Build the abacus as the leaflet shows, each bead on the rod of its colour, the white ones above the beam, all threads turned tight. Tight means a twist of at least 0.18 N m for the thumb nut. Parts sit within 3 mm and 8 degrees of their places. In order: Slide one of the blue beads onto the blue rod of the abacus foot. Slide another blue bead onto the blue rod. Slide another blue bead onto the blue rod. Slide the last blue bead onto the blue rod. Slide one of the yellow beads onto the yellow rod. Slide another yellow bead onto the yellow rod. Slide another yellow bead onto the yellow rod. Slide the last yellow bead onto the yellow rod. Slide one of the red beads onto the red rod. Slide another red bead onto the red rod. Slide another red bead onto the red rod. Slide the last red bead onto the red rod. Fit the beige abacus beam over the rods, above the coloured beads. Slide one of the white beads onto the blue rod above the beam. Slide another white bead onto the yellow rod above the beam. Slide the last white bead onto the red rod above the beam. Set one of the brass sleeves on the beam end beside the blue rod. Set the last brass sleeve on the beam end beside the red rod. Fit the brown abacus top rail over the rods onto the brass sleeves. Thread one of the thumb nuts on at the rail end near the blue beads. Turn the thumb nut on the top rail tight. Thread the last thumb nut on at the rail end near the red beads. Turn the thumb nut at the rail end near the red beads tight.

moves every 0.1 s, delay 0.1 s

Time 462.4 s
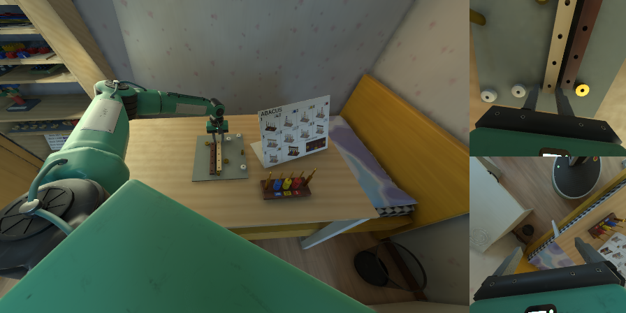C551 R630552254500600499411500546110e639516163 L479661409500600500400500493034e413566357 E527551

hold
hold
hold
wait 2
L502498500500501500500
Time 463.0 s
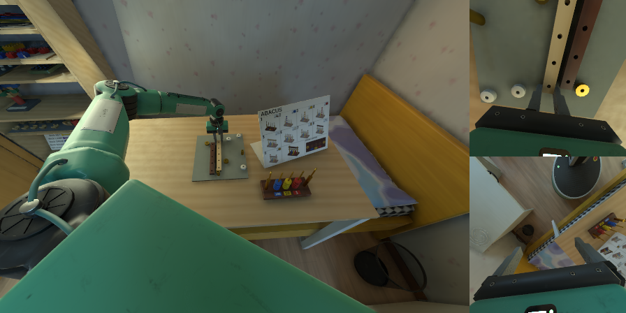C551 R630552254500600499411500546110e639516163 L479661409500600500400500493023e413566357 E527551

L504498500500502500500
L505499500500502500500
L505499499500502500500
L505499499500502500500e507498502
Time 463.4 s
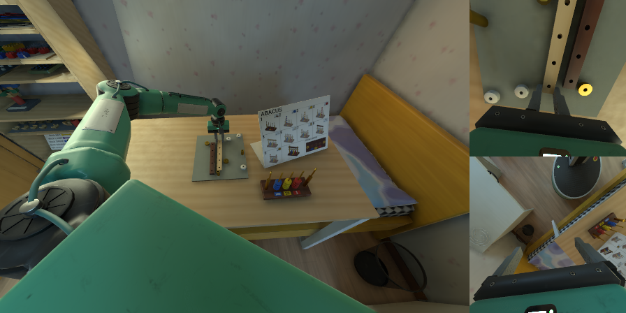C551 R630552254500600499411500546110e639516163 L481661409500600500400500496023e414566358 E527551

L504499499
L502499499500501500500
hold
hold
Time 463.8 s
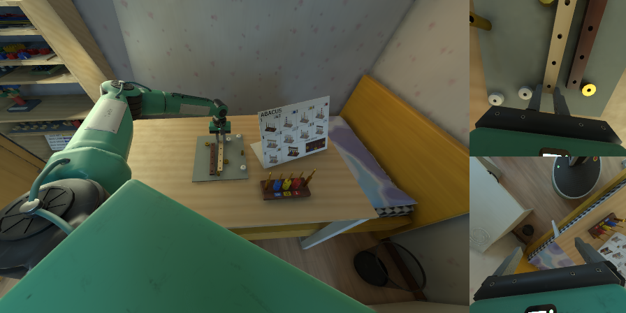C551 R630553254500600499411500546110e639516163 L483662409499600500400499498023e416566358 E527551

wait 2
L500499500500500499511
hold
L499499499500500500500
hold
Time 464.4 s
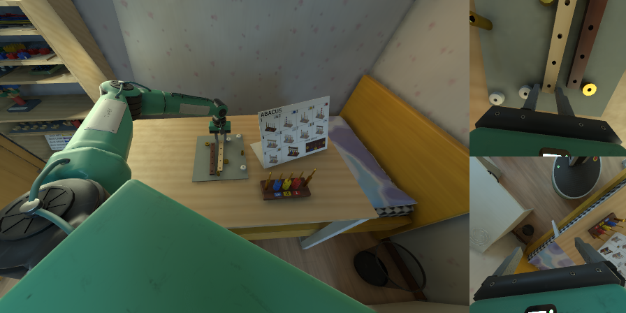C551 R630553254500600499411500546110e639516163 L483661409500600500400500498034e416566358 E527551

L499496496
L500489492
L500483481
L501479466
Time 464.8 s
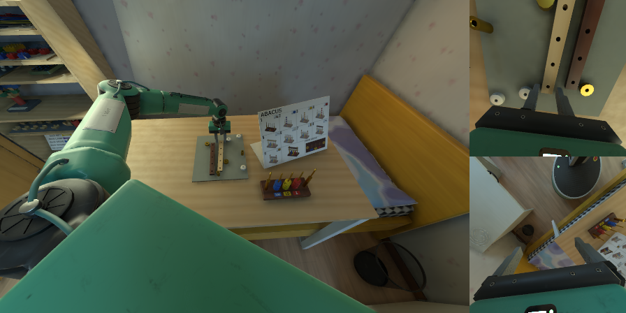C551 R630553254500600499411500546110e639516163 L483660407500600500400500498034e414565358 E527551

L500483456e481489493
L500490455e485492494
L501496463e491496496
L501499476
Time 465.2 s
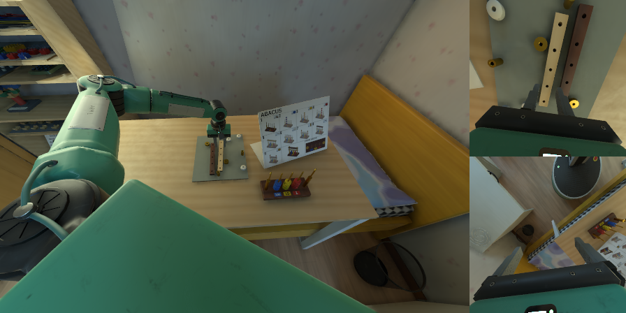C551 R630553254500600499411500546110e639516163 L483653391500600500400500498034e406561355 E527551

L500500487
L499500494
hold
hold
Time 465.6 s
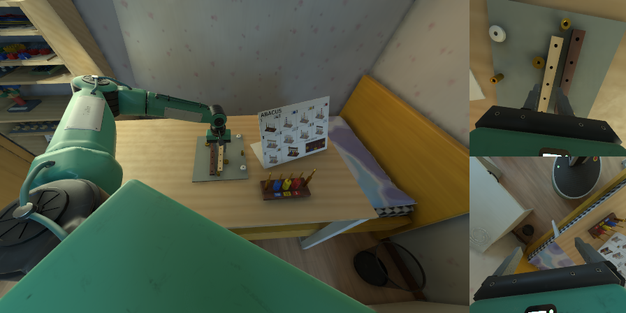C551 R630553254500600499411500546110e639516163 L483653384500600500400500498034e404561354 E527551

L500504500
L500510500500501500500
L499515499
L499516499
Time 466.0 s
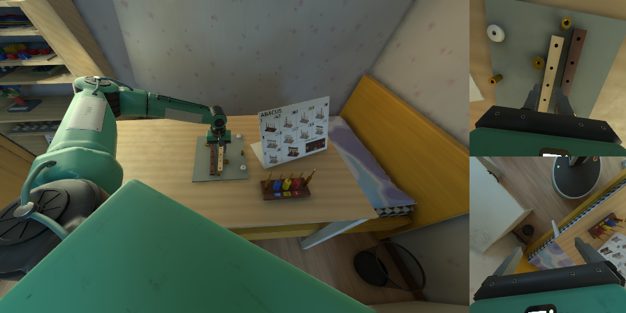C551 R630553254500600499411500546110e639517163 L483655384500600500400500498034e405562354 E527551

L499512499
L499507499
L499504499
hold
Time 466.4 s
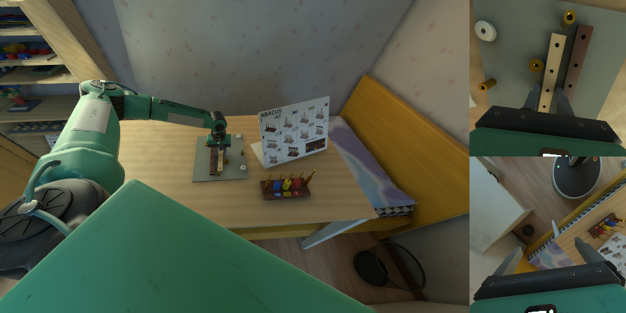C551 R630553254500600499411500546110e639517163 L483661384500600500400500498034e406564354 E527551

L500500500
L500500500500500500466
hold
hold
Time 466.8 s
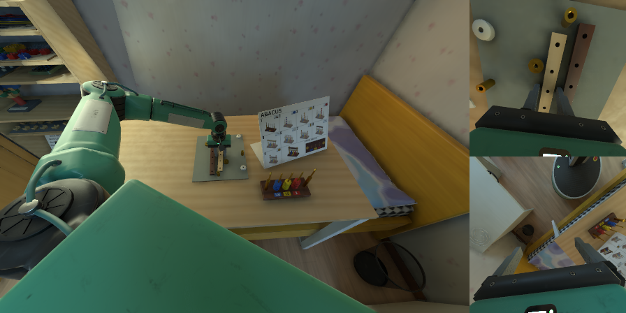C551 R630553254500600499411500546110e639517163 L483662384500600500400500498031e406565355 E527551

hold
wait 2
L499491499
L500481498
L503467494500501500500e495484499
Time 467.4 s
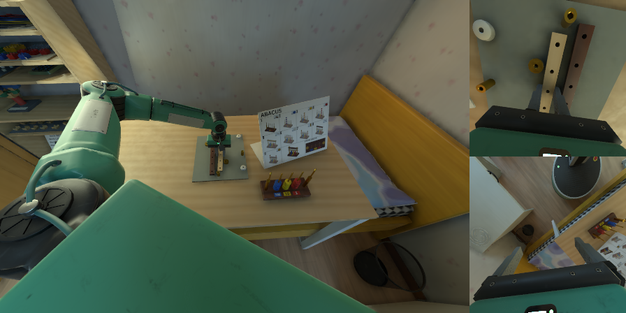C551 R630553254500600499411500546110e639517163 L483661384500600500400500498023e406564354 E527551

L507459488500503500500
L514462479500508500500
L520472471500513500500
L523480468500517500500
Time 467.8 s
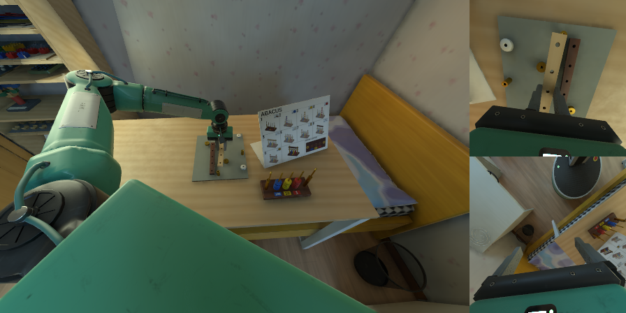C551 R630552254500600499411500546110e639516163 L487644379500600500400500505023e404557354 E527551

L523484467499518500500
L522485468499518500500e516493507
L522485469500518500500e520490508
L523484470500518500500
